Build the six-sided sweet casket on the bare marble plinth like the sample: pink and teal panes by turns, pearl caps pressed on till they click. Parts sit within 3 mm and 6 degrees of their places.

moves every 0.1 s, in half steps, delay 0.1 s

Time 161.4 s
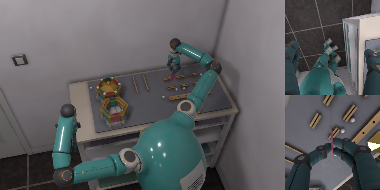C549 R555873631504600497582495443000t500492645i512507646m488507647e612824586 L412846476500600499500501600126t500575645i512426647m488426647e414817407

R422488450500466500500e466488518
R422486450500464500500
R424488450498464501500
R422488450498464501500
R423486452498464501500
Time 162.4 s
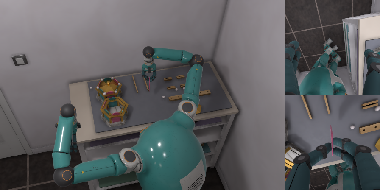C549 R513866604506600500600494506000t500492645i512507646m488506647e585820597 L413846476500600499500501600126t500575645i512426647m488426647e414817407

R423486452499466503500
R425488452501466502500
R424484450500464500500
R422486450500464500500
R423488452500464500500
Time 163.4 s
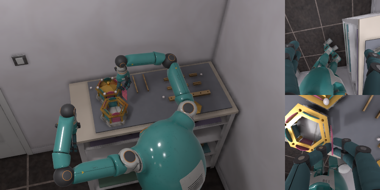C549 R473859578505600503575494565000t500492645i512507646m488506647e543815594 L412846476500600499500501600126t500575645i512426647m488426647e414817408

R487510494500494500500
hold
hold
hold
R496506495
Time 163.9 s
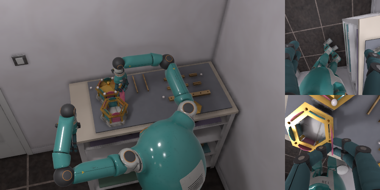C549 R470861577505600504573494568000t500492645i512507646m488506647e539816592 L413846476500600499500501600126t500575645i512426647m488426647e414817408

R495510491499498503500
R496514495
R500514500
R500520500
R500522500
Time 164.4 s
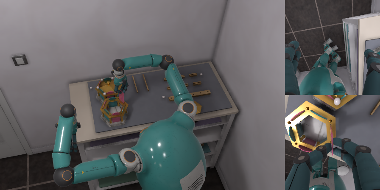C549 R470864575503600503572495569000t500492645i512507646m488506647e539817593 L413846476500600499500501600126t500575645i512426647m488426647e414817408

R500514500
R500504500
hold
hold
R500524500
R500548500
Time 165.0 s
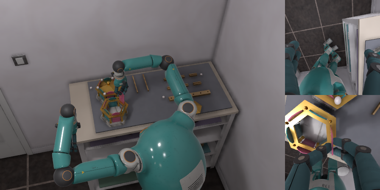C549 R470867575503600503572495569000t500492645i512507646m488506647e539819593 L412846476500600500500500600126t500575645i512426647m488426647e414817408

R500560500
R500558500
R502548499
R500536500
R500526500
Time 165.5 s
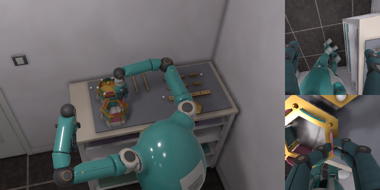C549 R470881576504600503572495569000t500492645i512507646m488507647e539826596 L412846476500600499500501600126t500575645i512426647m488426647e414817408

R499520498e500502500
R500510500
hold
hold
hold
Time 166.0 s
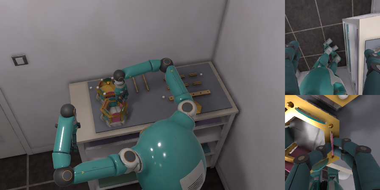C549 R470885575503600503572495569000t500492645i512507646m488507647e539827596 L412847476500600499500501600126t500575645i512426647m488426647e414817407

R500500500t500509496i500494498m500492497
Rt500503499i500498500m500497499
R500502500t500499500i500501500m500501500
Rt500498500i500502500m500502500
Rt500497500i500503500m500503500
Rt500496500i500504500m500504500
Rt500491500i500508500m500510500
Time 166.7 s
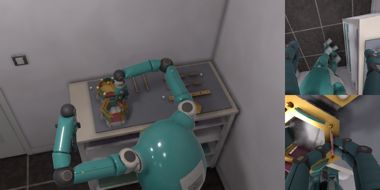C549 R470885575503600503572495569003t500489646i512510646m488509647e539827596 L413846476500600499500501600126t500575645i512426647m488426647e414817407

Rt500493500
Rm500506500
hold
R500494500
R500476500i500501500
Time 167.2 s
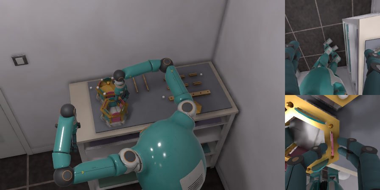C549 R470885575503600503572495569019t500481646i512517646m488518647e539827596 L412846476500600499500501600126t500575645i512426647m488426647e414817407

R500462500
R500472500
hold
hold
hold
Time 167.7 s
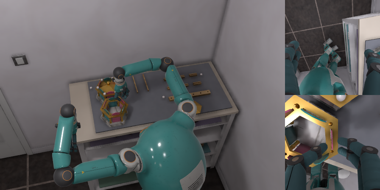C549 R470879575503600503572495569020t500481646i512518647m488518647e539824595 L412846476500600499500501600126t500575645i512426647m488426647e414817407

Rt500496501i500504501m500504500
Rt500482505i500518505m500518504
Rt500465505i500538504m500537504
Rt500452499i500546499m500542500
Ri500539495m500539495
Rt500477494m500524495
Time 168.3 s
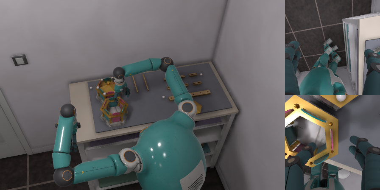C549 R470879575503600503572495569085t500448651i512551651m488550652e539824595 L412846476500600499500501600126t500575645i512426647m488426647e414817407

Rt500490497i500510497
hold
hold
R503498501t500501500i500499500m500499500
R521490512500508500500t500510500i500490500m500491500
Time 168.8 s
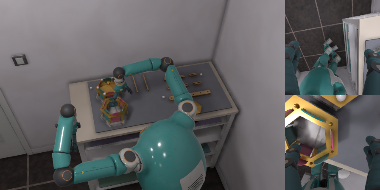C549 R470879575503600503572495569126t500425646i512574646m488574647e539824595 L412846476500600499500501600126t500575645i512426647m488426647e414817407

R542482526500516500500t500512500i500488500m500488500
R563480538500524500500t500511500i500489500m500489500
R578486543500530500500t500508499i500489499m500490499
R583496546500532500500t500506500i500489500m500489500
R582506548500534500500t500505500i500488500m500489500
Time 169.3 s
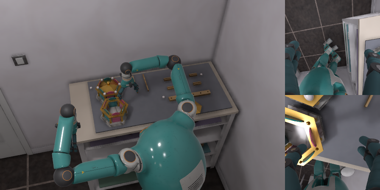C549 R482876583503600503583496556103t500439646i512559647m488559647e553823599 L412846476500600500500500600126t500575645i512426647m488426647e414817407

R582514548500534500500t500506500i500487499m500488500e590502503
R584518550500532500500t500507500i500488495m500489496e590500497
R584520548499532498500t500508500i500488489m500489491e586502492
R582520548500532500500t500509500i500488486m500487485
R582520548500532500500t500509496i500489489m500489488
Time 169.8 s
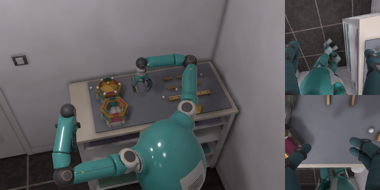C549 R505879596503600501596496527074t500449646i512539642m488541643e578823599 L413846476500600500500500600126t500575645i512426647m488426647e414817407

R582520548500532500500t500509492i500490494m500489492
R582520548500534500500t500509489i500492498m500492497
R584520548500534500500t500512487m500496499
R584520548500532500500t500511491m500497500
R582518548502532499500t500508495i500499500
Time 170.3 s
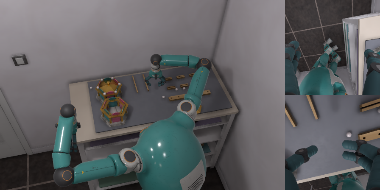C549 R528885610503600500600497496043t500465635i512524631m488526631e599825593 L412846476500600500500500600126t500575645i512426647m488426647e414817407

R582518548502532499500t500506498
R582520548500532500500t500494504i500499500
R584520548500532500500t500503500i500499500
R584520548503532501500i500501500
R582520548503532501500i500501500
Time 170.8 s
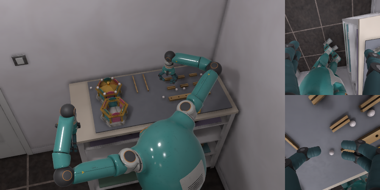C549 R551890623502600499594498466036t500470632i512523631m488524631e613825585 L412846476500600500500500600126t500575645i512426647m488426647e414817407

R582520548500534500500
R582520548500532500500
R584520550502532499500
R584520548502532499500
R584520548502534499500
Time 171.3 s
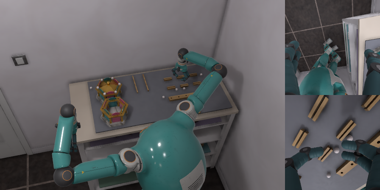C549 R573896637501600499579499439032t500475629i512524631m488524631e619824580 L412846476500600500500500600126t500575645i512426647m488426647e414817407

R582518548502532499500
R582518548502532499500
R584520548502532499500
R584520548502532499500
R582520548502532499500
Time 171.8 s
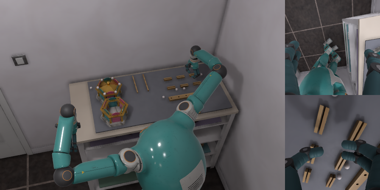C549 R596901650501600499556499417032t500475629i512524631m488524631e618825581 L412846476500600500500500600126t500575645i512426647m488426647e414817407

R577518546502532499500
R565516537502526499500
R549510528502518499500e475518525
R527506516502510499500
hold
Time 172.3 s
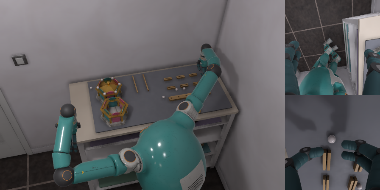C549 R615906661500600500533500406032t500475629i512524631m488524631e612831588 L413846476500600499500501600126t500575645i512426647m488426647e414817407

R502500499
hold
R500502500t500503500i500496500m500496500
R500516500498500501500t500510500i500490500m500490500
R499532498t500501499i500498499m500499499
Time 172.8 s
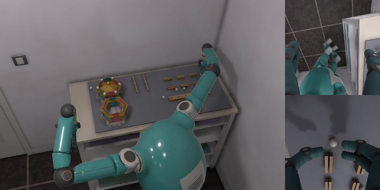C549 R616906662500600501532501405030t500476629i512523631m488523631e611832588 L413846476500600500500500600126t500575645i512426647m488426647e414817407

R499538498t500501500i500498500m500498500
R500534500500502500500t500501500i500495500m500495500
R500524500i500495500m500496500
R500514500t500504500m500495500
R500506500t500504500i500498500
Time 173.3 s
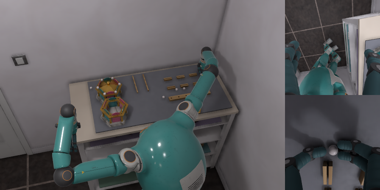C549 R616915661500600500531500405018t500481630i512515631m488516631e610835590 L413846476500600499500501600126t500575645i512426647m488426647e414817407

Rt500500499i500499500m500499500
Rt500502499i500497499m500498499
Ri500497499m500497499
Rt500502499
Ri500498500
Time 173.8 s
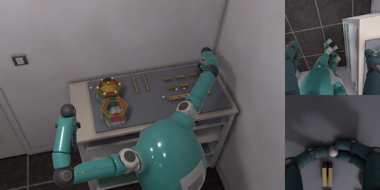C549 R616915661500600500531500405011t500484629i512512630m488513630e610835590 L412846476500600499500501600126t500575645i512426647m488426647e414817407

Rt500502500
Rm500498500
R500496500i500498500
R500476500
R497456499
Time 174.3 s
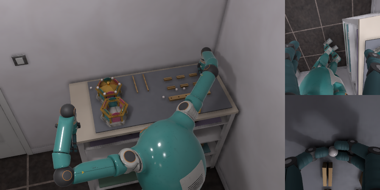C549 R616915661500600500531500405010t500485629i512511630m488512630e610835590 L412846476500600499500501600126t500575645i512426647m488426647e414817407

R484456489i500499500
R464468476500502500500
R442476460500506500500t500501500
R426480449500510500500m500499500
R415480442498510501500
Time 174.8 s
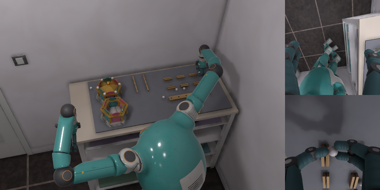C549 R609905656500600500529500404010t500485629i512511630m488512630e616828584 L412846476500600499500501600126t500575645i512426647m488426647e414817407

R412482439498508501500i500499500
R410484440499510503500i500500499
R412484439499510503500t500501500i500500499
R412482439498510501500
R411482437498510501500i500500501
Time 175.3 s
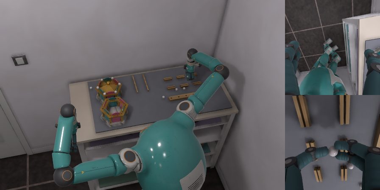C549 R585900640500600500520500402010t500484630i512511630m488512631e622824577 L412846476500600499500501600126t500575645i512426647m488426647e414817408

R412484439498510501500
R412484439498510501500
R412484439498510501500
R412482439498510501500i500499499
R412482439498510501500
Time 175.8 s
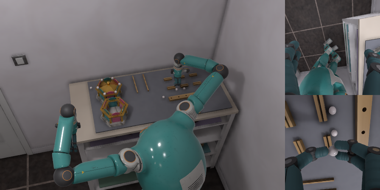C549 R561896623501600500511500401010t500484630i512512631m488512631e620823579 L412846476500600499500501600126t500575645i512426647m488426647e414817408

R414484440498510501500
R414484440498508501500
R412482439498508501500e449502536
R412484439498510501500
R409480438500510500500
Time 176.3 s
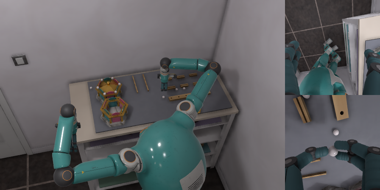C549 R537891606501600500503500400010t500484630i512511630m488512631e609825588 L413846476500600499500501600126t500575645i512426647m488426647e414817408

R411482437500510500500
R412484441498510501500
R412484441498510501500
R412484441500510500500e406492523
R414482438500510500500e402486516
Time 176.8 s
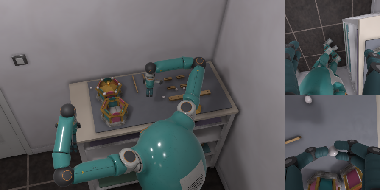C549 R513886589501600500493500400010t500484630i512511630m488512631e587825598 L413846476500600499500501600126t500575645i512426647m488426647e414817408

R414482438498510501500e404488509
R414484440498510501500e399492502
R412482441501510502500e397492495
R412488441501510502500e396492487
R412490441500510500500e398492480
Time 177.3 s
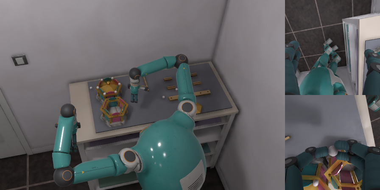C549 R489881572501600500484500401010t500484630i512511630m488512631e559822599 L412846476500600499500501600126t500575645i512426647m488426647e414817407

R412492439500508500500e399490471
R412498439498508501500
R412498439499510503500
R415504442501510502500
R429504452501508502500
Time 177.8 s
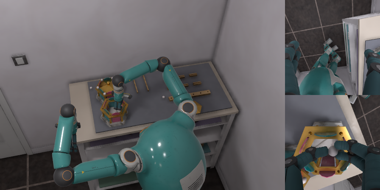C549 R465879555501600499475500403010t500484630i512511630m488512631e531821590 L412846476500600499500501600126t500575645i512426647m488426647e414817407

R447510463500506500500
R470522479
R487532492
R497524499
R500508500501500502500
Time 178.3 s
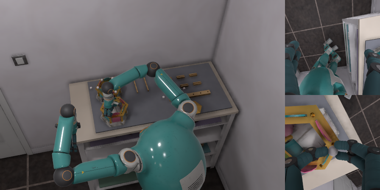C549 R453884547501600500471500404010t500484630i512511630m488512631e518823583 L412846476500600499500501600126t500575645i512426647m488426647e414817407

hold
hold
R500506500
R498514501503500501500
R498516501
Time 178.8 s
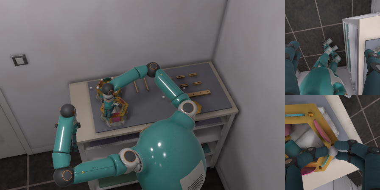C549 R452886547500600500471500404010t500484630i512511630m488512631e518824583 L412846476500600500500500600126t500575645i512426647m488426647e414817407

R498514501
R498512501
R500510500
R500506500
hold
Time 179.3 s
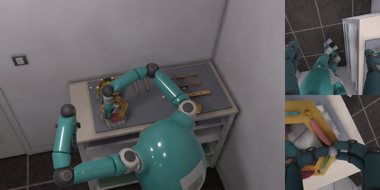C549 R452889547500600501471501404010t500484630i512511630m488512631e517825583 L412846476500600499500501600126t500575645i512426647m488426647e414817407

hold
hold
R500502500t500500499m500499500
Rt500499500i500501500m500501500
R500500500t500498500i500503500m500502500
R500490500t500496500i500504500m500504500
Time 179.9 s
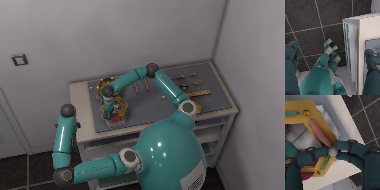C549 R452890547500600501471501404011t500484630i512512630m488513631e517826583 L412846476500600499500501600126t500575645i512426647m488426647e414817407

R500482500t500496500i500504500m500505500
R498478501498502501500t500498500i500505500
R499482503497504499500
R499488503
R498496501
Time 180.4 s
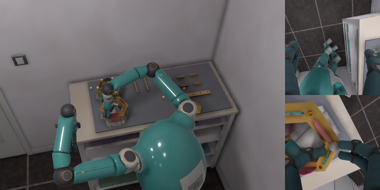C549 R452885547500600500469500405021t500480630i512518630m488518631e518824583 L413846476500600499500501600126t500575645i512426647m488426647e414817407

R500500500498500501500
Rt500501500
R500500500
Rt500506500i500496500m500495500
Ri500495500
